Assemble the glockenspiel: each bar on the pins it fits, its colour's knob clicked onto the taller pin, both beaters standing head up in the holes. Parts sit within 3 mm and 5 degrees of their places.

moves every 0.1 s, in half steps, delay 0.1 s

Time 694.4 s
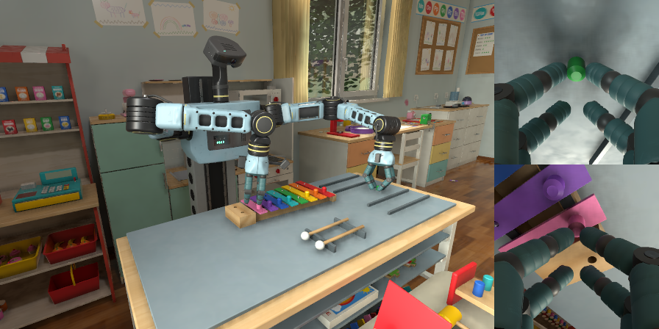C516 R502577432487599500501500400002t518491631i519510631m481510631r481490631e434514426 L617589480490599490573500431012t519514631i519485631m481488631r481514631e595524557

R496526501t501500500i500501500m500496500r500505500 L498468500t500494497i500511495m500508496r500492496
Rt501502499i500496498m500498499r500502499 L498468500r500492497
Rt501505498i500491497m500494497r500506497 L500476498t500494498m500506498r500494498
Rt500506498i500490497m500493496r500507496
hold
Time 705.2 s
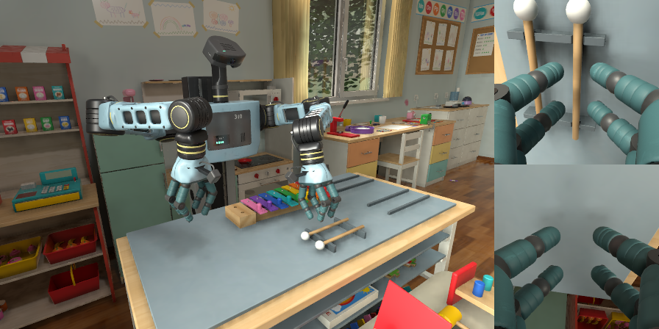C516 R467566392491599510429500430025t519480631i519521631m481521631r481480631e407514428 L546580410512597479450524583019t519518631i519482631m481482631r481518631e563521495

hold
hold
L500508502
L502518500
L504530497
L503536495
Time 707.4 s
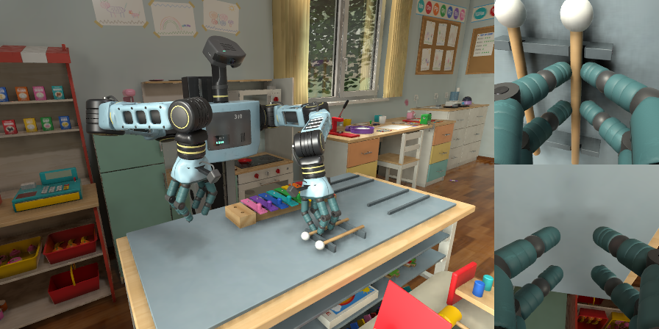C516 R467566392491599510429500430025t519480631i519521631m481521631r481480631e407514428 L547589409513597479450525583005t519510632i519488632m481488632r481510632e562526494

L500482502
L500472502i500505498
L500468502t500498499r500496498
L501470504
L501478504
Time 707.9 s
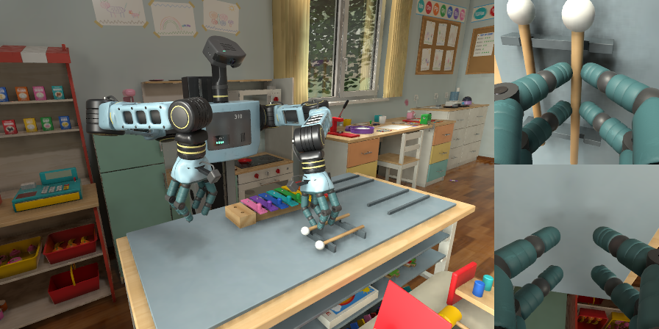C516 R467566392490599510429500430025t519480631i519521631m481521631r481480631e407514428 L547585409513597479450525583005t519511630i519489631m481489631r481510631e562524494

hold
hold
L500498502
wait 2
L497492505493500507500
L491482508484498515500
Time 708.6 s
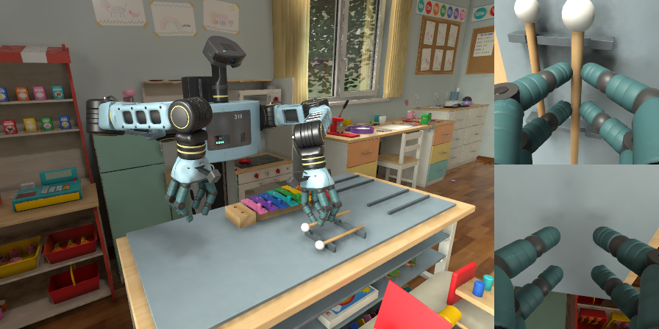C516 R467566392491599510429500430025t519480631i519521631m481521631r481480631e407514428 L547583409513597479450525583005t519511630i519489631m481489631r481510631e562523494

L474466516472496529500e560488543
L456452526462496541500
L431436536454496554500
L410426543450496563500
L396420548449496569500
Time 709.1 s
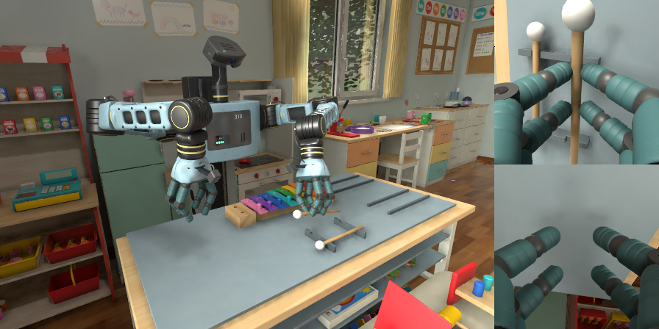C516 R467566392491599510429500430025t519480631i519521631m481521631r481480631e407514428 L538574412491590458441530575005t519511630i519489631m481489631r481510631e577521507

L387422551449498573500
L383426554450500577500
L381432554450502579500
L381444552453506581500
L385456552455510583500
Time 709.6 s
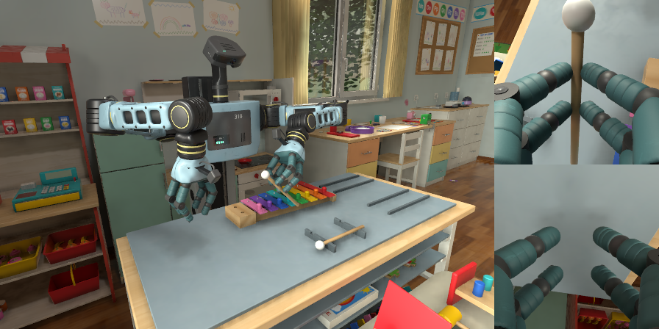C516 R467566392491599510429500430025t519480631i519521631m481521631r481480631e408514428 L518561420458560432428523565005t519511630i519489631m481489631r481510631e587527518

L396476546458514578500
L415496538463514571500
L440516530471512556500
L465530520479508542500
L482526511486506525500
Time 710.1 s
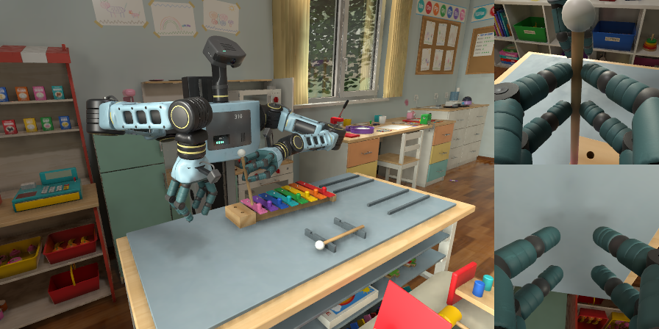C516 R467566392491599510429500430025t519480631i519521631m481521631r481480631e408514428 L498555427434513426426503567005t519511630i519489631m481489631r481510631e586553525

L493518505
hold
L498502502498500502500
hold
hold
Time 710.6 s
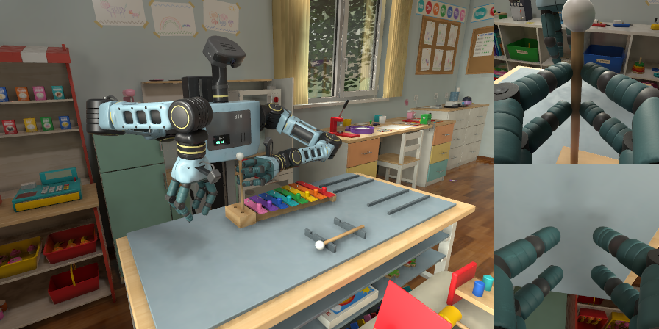C516 R467566392490599510429500430025t519480631i519521631m481521631r481480631e408514428 L496558429431501428428499569005t519511630i519489631m481489631r481510631e583560527

hold
L498502502
L498506502
L498510502500500502500
L498512502
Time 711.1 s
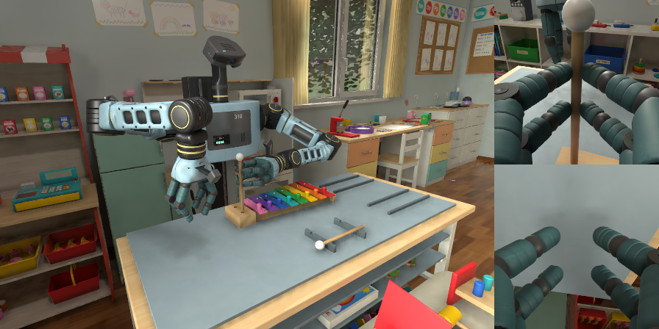C516 R467566392490599510429500430025t519480631i519521631m481521631r481480631e408514428 L496559429431501427427499569005t519511630i519489631m481489631r481510631e583561527

L498514502
L498514502
hold
L501504504
hold
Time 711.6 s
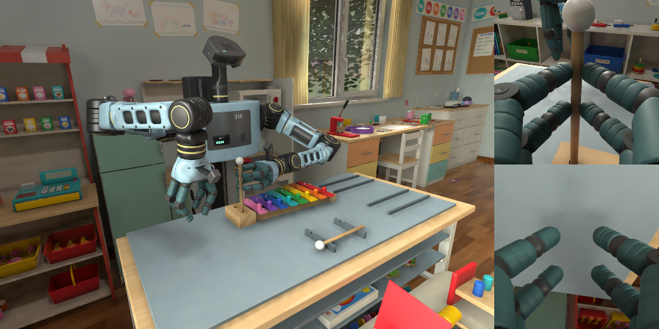C516 R467566392490599510429500430025t519480631i519521631m481521631r481480631e408514428 L495562428431500427427498569005t519511630i519489631m481489631r481510631e582562527

hold
hold
L500506502t500498500r500497499
L500514502t500499500i500504498
L500524502i500503499r500498500
L501528504m500503499
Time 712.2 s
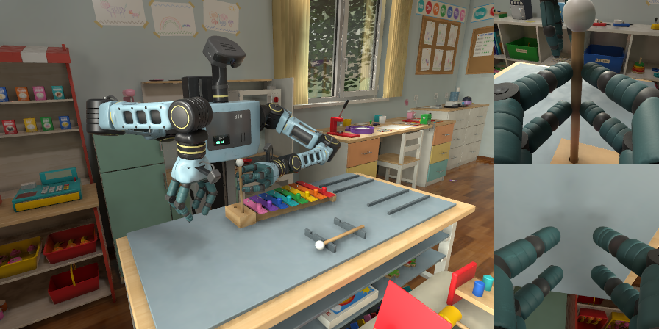C516 R467566392490599510429500430025t519480631i519521631m481521631r481480631e408514428 L496563429431500427427498569005t519511631i519490631m481489631r481510631e582563528

L500526502i500502499
L500520502r500497499
L498512502
Lm500502499
hold
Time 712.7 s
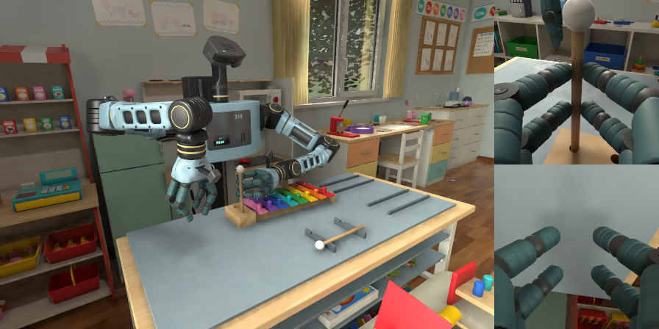C516 R467566392490599510429500430025t519480631i519521631m481521631r481480631e408514428 L496567429431500427427498569005t519511631i519489631m481489631r481511632e581564528

hold
L500500502
hold
L503500504496500503500r500497499
L503500506
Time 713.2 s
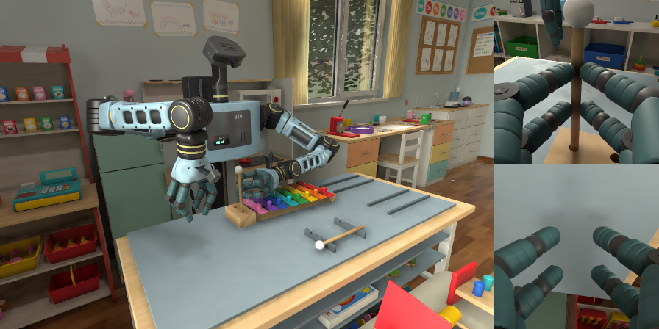C516 R467566392490599510429500430025t519480631i519521631m481521631r481480631e408514428 L496568429431500427427498569003t519510631i519491630m481489630r481510631e581564528

L503500506496500503500
hold
Lm500501500
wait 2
Lt500501500i500498501m500499500r500501500
Li500499500
hold
Lt500501500i500499500
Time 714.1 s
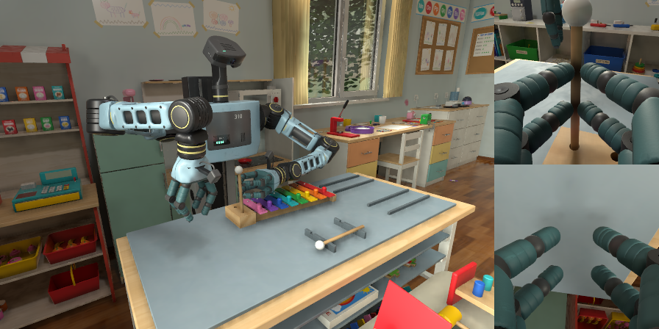C516 R467566392490599510429500430025t519480631i519521631m481520631r481480631e408514428 L496568429431498427427498569005t519511631i519490630m481489630r481509631e581565529

Lm500499500r500501500
Li500499500
Lt500501500
hold
Li500499500m500499500r500501500
Lt500501500
hold
Lt500501500i500499500m500499500
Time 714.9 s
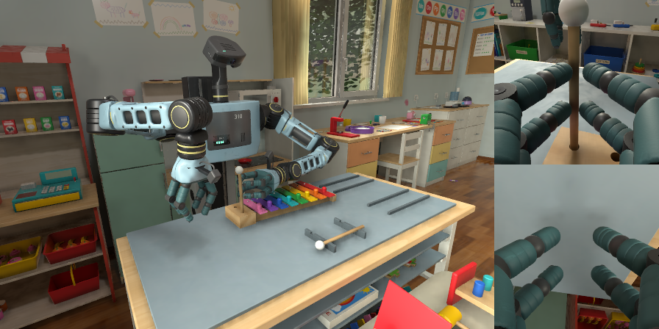C516 R467566392490599510429500430025t519480631i519521631m481521631r481480631e408514428 L496568429431498427427498569007t519512631i519489630m481488630r481510631e581565529

Lt500501500m500499500r500501500
Lt500501500i500499500m500499500
Lt500501500i500499500m500499500
L500498500504500497500t500503501i500496501m500497501r500505501
L497496492511500492500
L496496488515500491500t500502500r500504500
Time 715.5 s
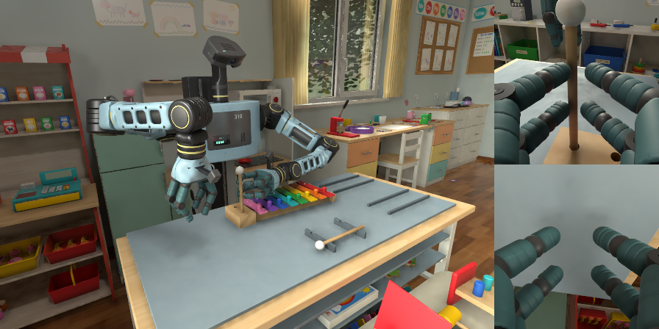C516 R467566392490599510429500430025t519480631i519521631m481521631r481480631e408514428 L496568429431499427427498569011t519514631i519487630m481486631r481512631e581565529

L497496492513500492500
Lm500499500
hold
L500498502
hold
